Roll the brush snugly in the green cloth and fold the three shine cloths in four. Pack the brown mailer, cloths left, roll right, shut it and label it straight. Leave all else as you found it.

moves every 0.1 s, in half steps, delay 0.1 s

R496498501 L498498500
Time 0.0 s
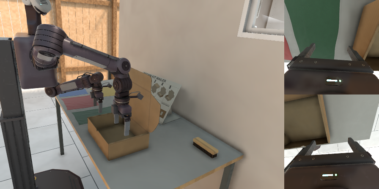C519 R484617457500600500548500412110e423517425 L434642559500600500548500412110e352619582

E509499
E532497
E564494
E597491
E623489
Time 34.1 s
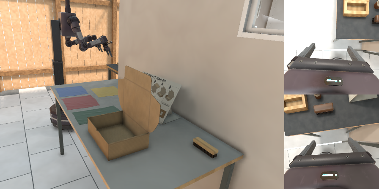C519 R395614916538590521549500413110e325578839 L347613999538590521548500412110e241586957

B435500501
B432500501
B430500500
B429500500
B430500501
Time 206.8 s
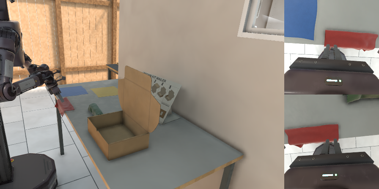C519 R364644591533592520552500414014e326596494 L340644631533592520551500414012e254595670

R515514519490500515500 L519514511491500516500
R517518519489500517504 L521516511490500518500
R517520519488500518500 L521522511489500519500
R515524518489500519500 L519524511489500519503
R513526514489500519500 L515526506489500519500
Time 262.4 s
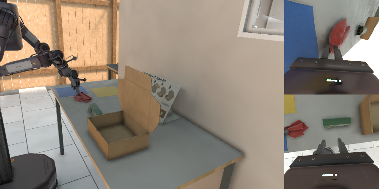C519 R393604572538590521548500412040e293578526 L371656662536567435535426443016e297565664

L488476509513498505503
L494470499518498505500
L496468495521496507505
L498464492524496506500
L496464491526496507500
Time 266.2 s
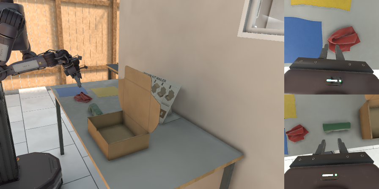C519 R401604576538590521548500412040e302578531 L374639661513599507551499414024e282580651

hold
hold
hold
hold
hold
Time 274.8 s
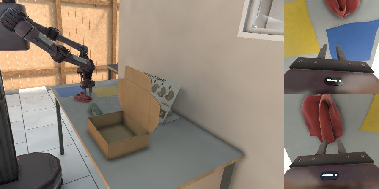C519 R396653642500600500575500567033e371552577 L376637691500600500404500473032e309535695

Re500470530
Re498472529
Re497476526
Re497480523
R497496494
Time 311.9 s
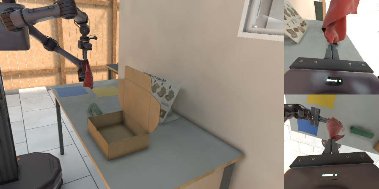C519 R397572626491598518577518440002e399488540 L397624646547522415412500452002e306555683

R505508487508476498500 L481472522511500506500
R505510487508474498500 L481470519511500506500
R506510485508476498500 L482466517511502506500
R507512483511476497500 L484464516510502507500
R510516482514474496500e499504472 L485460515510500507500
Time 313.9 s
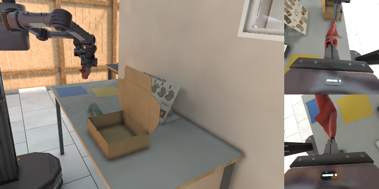C519 R404595618475583550594509533002e399503518 L386582658537563432412500452002e285537704

R496520503514484496500 L497470496507500504500
R496520503514486496500 L497472496507500504500
R496520503513488498500 L497474496505500503500
R496516503511490497500 L497476496505502503500e516482504
L497486496e512484504
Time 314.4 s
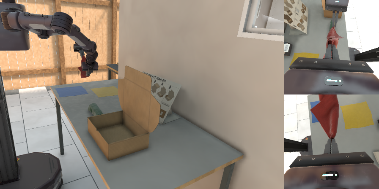C519 R404600619470577556589502545002e399506518 L386575657535568436412500452002e287534705

R498502499
R498498499500500500500
hold
hold
hold
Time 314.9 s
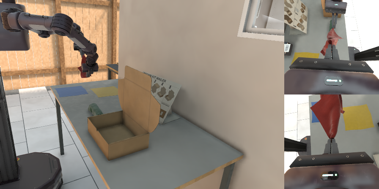C519 R404602619469576557588500547002e399508518 L385574657534570437412500452002e288532705

R498498499 L499500497
R497498501 L501500498
hold
hold
hold
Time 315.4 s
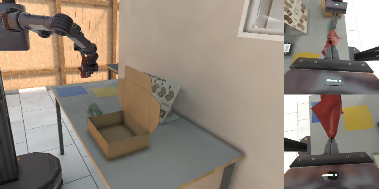C519 R404602619469576557588500547002e399508518 L386574657534570437412500452002e288532705

hold
hold
hold
hold
hold
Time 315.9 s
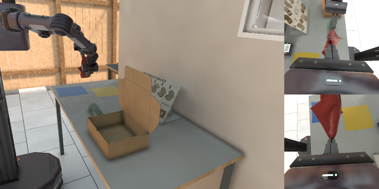C519 R404602619469576557588500547002e399508518 L386574657534570437412500452002e288532705

hold
hold
R498498499500498500527
hold
R498498499500500500500
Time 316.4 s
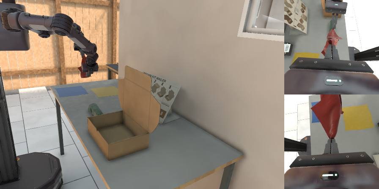C519 R404602619469576557588500548002e399507519 L386574657534570437412500452002e288532705

hold
hold
hold
hold
hold
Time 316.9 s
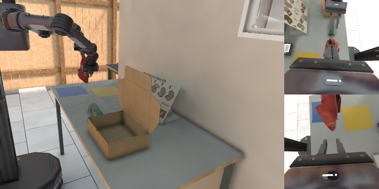C519 R404602619469576557588500548029e399507519 L386574657534570437412500452002e288532705

hold
hold
hold
hold
R503504490505500503500 L500494496505498503500
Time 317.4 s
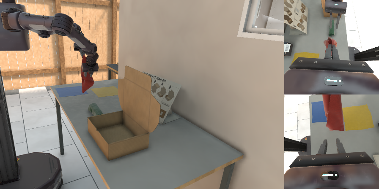C519 R404602619469576557588500548029e399507519 L386574657534570437412500452002e288532705

R509510480511500506500 L501486494511498506500e522480501
R512514474515500506500 L500482491516500509500e530466503
R511514476517500507500 L501482489518500510500e533460502
R510516482518500510500 L501484489518500510500e537460499
R506518489519500510500 L501486494516500509500e535460498
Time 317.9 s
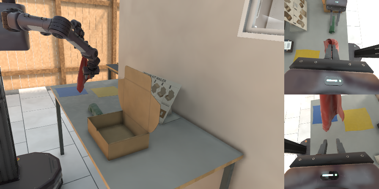C519 R407605614465567565588500548029e397513514 L387570656530579446413500452002e294524706

R501522498519500510500 L500488496512500507500e529466497
R498522504521500511500 L501486494509500505500e525474495
R497524505521500511500 L500488491507500504500e523478495
R497526505521500511500 L500490491507500504500e522480494
R496526507523500512500 L500490491505500503500e523478495
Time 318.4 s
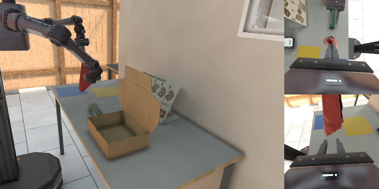C519 R408612614458549576588500548029e396525515 L388568654525585454413500452002e300516705

R496528507521500511500 L501490494505500503500e519480494
R497526510519500510500 L500494496505500503500e519480494
R496524512519502510500 L498494495505500503500e519480494
R493526512518502510500 L498494495505500503500e515484492
R493524512519500508500 L497496496505500503500e517484493
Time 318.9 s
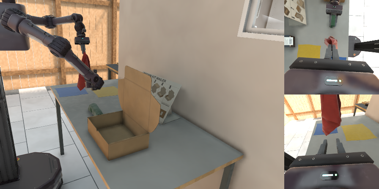C519 R407620617454529584588501548029e391541521 L389566652523588459413500452002e304511704

R494520515517500507500 L498498499505500503500e516480495
R492518511512500507500 L498498499504500502500e512482495
R494510506
R496502503
hold
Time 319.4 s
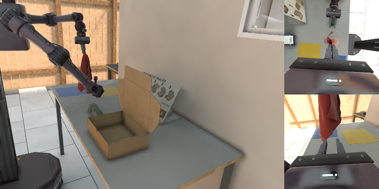C519 R406625620452517586587500548029e387550528 L389565652521590462413500451002e305507704

hold
hold
hold
hold
L496500500
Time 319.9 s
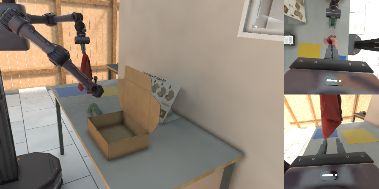C519 R406625620452517586588500548029e387550528 L389566652521590462413500451002e305508704

hold
hold
hold
hold
hold
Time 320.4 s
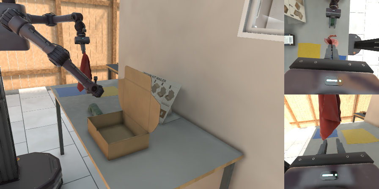C519 R406625620452517586588500548029e387550528 L389566652521590462413500451002e305508704

hold
hold
hold
hold
hold
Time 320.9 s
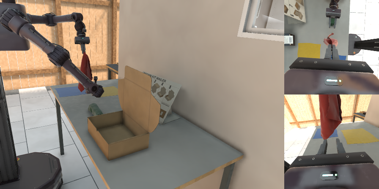C519 R406625620452517586588500548029e387550528 L389566652521590462413500451002e305508704

hold
hold
hold
hold
hold
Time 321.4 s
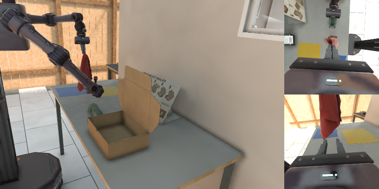C519 R406625620452517586588500548029e387550528 L389566652521590462413500451002e305508704

hold
hold
hold
hold
hold
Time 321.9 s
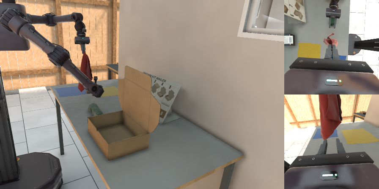C519 R406625620452517586588500548029e387550528 L389566652521590462413500451002e305508704

hold
hold
hold
hold
hold
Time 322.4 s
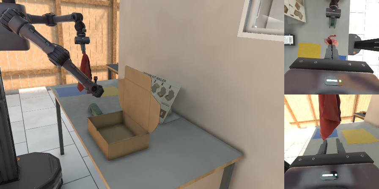C519 R406625620452517586588500548029e387550528 L389566652521590462413500451002e305508704

hold
hold
hold
hold
hold
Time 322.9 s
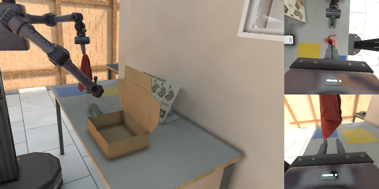C519 R406625620452517586588500548029e387550528 L389566652521590462413500451002e305508704

hold
hold
hold
hold
hold
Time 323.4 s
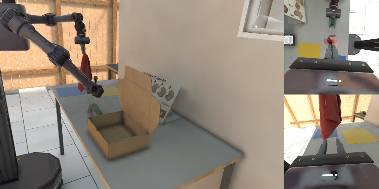C519 R406625620452517586588500548029e387550528 L389566652521590462413500451002e305508704

hold
hold
hold
hold
hold
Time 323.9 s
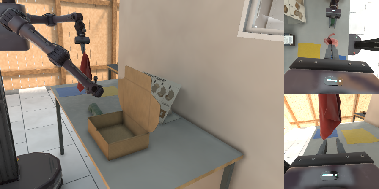C519 R406625620452517586588500548029e387550528 L389566652521590462413500451002e305508704

hold
hold
hold
hold
hold
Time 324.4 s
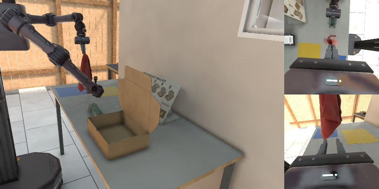C519 R406625620452517586588500548029e387550528 L389566652521590462413500451002e305508704

hold
R501494503500500500512
R503490506500502500528
R504486509
R503486511500500500540
R505488512
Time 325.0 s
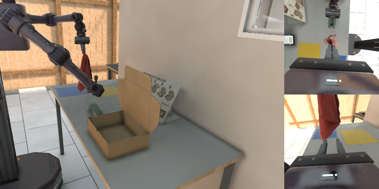C519 R408623622453517587588500548031e388549528 L389566652521590462413500451002e305508704

R504490509
hold
hold
hold
hold
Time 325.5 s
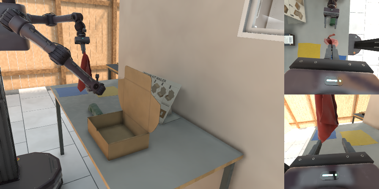C519 R409621623453517587588500548069e388548529 L389566652521590462413500451002e305508704

hold
hold
hold
hold
hold
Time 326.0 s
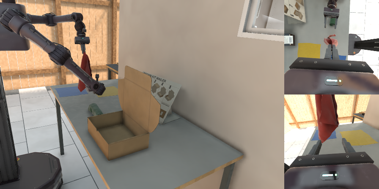C519 R409621623453517587588500548069e388549529 L389566652521590462413500451002e305508704

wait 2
R498496499500502500497
R495494497498506499500
R489490494496512498500
R487488495496516498497
R488488493496516500494
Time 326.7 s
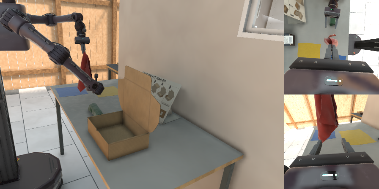C519 R408620623459519589591500542063e388546522 L389566652521590462413500451002e305508704

R488486493494518499500
R487486495494520499496
R485486494494520499500
R485486494494520499495
R485486494494520499500
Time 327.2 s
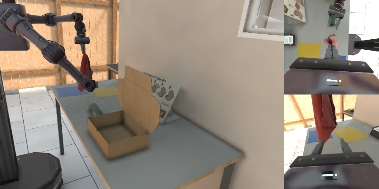C519 R404617621476525594597502525052e386542509 L389566652521590462413500451002e305508704

R485486494492522498496
R485486494492524498500e493484471
R487486495492524498495
R486486497492524498500
R486488497492526498496
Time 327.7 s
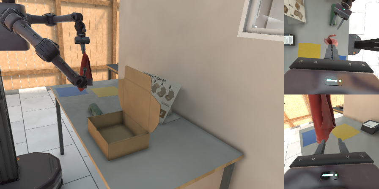C519 R401613620497532595600501503042e384538500 L389566652521590462413500451002e305508704

R488486498494526499500
R488486498495526502500
R487484500495528502500
R483484502495528502495
R482484504496528503500
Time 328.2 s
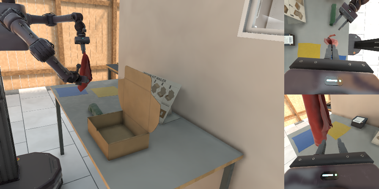C519 R398610619521538590597501477034e380538496 L389566652521590462413500451002e305508704

R480484507496528503500
R479484509496528503500
R479484509497528501496
R481486510496528500500
R480486512495528502500e499536536
